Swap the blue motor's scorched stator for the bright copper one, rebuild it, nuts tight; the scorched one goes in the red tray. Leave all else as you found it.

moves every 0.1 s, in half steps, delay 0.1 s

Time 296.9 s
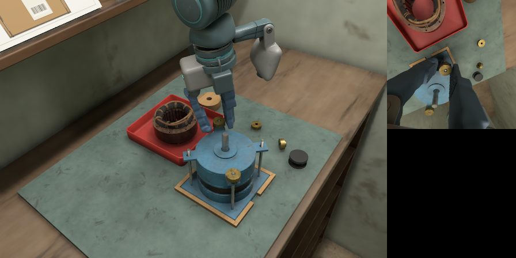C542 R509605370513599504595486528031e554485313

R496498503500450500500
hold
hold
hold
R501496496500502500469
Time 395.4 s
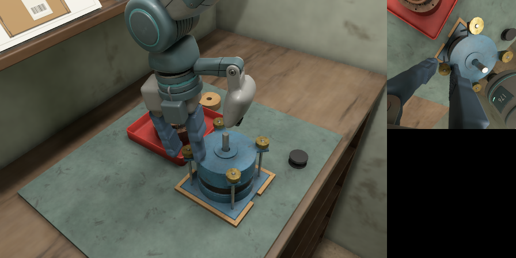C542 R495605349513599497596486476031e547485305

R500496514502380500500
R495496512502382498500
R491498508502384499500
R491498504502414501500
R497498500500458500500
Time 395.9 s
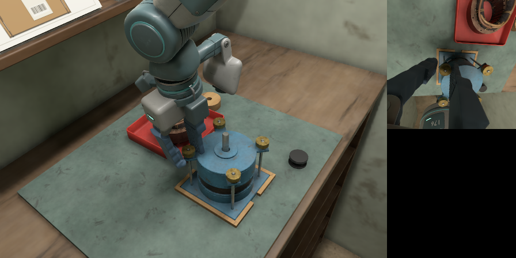C542 R494605353510599510570486570031e548483303

hold
hold
hold
R502496499501502502469
hold
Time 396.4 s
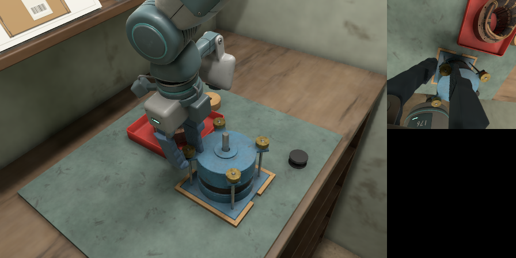C542 R493606353509599511563486576031e548483302

R502496499500500500500
hold
hold
hold
R503496497500508500500
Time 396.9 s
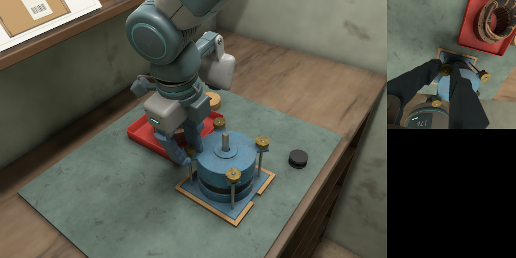C542 R493606353509599511563486576023e548483302

R505496496500528500500
R506496492501556502500
R507496490501586501500
R507496485499608502500
R506498485497618501500
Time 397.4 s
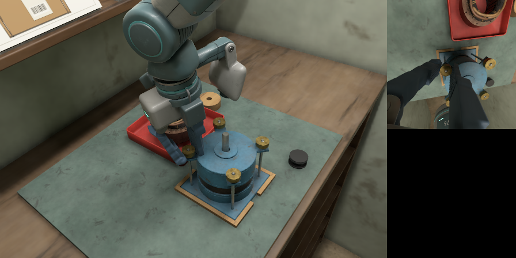C542 R494606352512599506590486540023e547484303

R503498484498622499500
R500498484500622500500
R498498484500620500500
R495498487498620501500
R493498488498620501500
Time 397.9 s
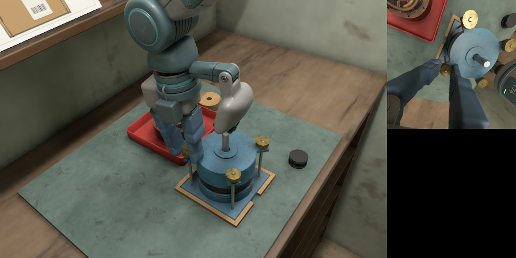C542 R493606348511599492580487441023e547486306

R490496490499622501500
R490496493499622502500
R489496495499622502500
R488496498498620502500
R490496502498620502500
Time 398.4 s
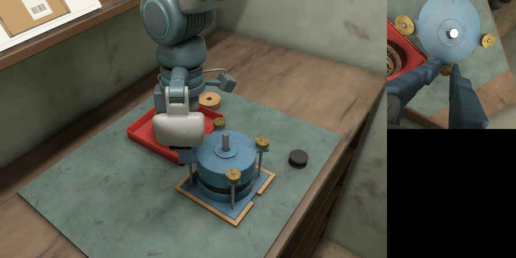C542 R490606347498599487487487402023e550484307

R491496504499622502500
R492496506499622503500
R493496508498620501500
R497496510497620503500
R499496511498622504500
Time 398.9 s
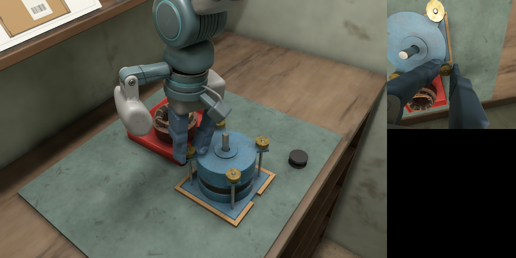C542 R488606349488599495408487463023e552482305

R501496511499622502500
R504496510500620502500
R508496509500618502500
R510496509501616502500
R512496507501618502500
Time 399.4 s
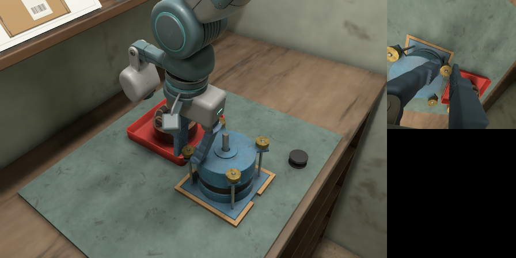C542 R488606353490599508423487562023e552480303

R513496504501620501500
R513496502501622503500
R513496499501610503500
R509496497502568500500
R504496498502526500500
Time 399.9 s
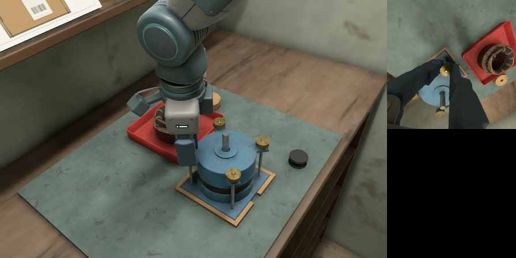C542 R491606354501599514510486599023e550481302

hold
hold
R502496498500500500510
R502496498500500500508
hold
hold
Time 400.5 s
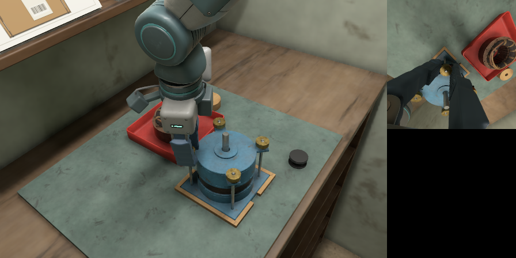C542 R491606354502599513514487598026e550481302

R500498498502494500500
R498496498502466500500
R494496499500434500500
R490496499500406500500
R488496495502390500500
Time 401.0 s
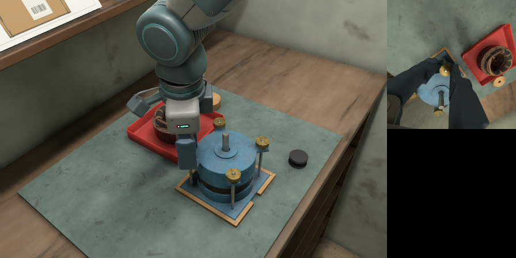C542 R491605354499599514492486599031e550481302

R488496491502382500500
R490496488500382500500
R493498487501380498500
R494498484502380499500
R497498481500380500500
